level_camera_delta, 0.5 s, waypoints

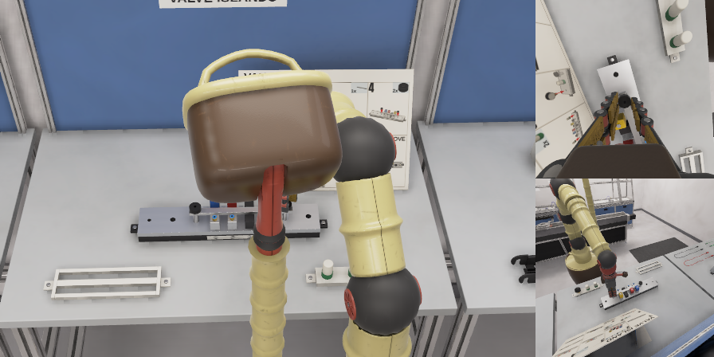R 56 1287 1192, 0 100 -1, -21 -1 -98, 25. Base. Camera 1386, 1 72 70, 100 -1 0

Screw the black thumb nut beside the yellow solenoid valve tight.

R500500501501526499515 B500500500
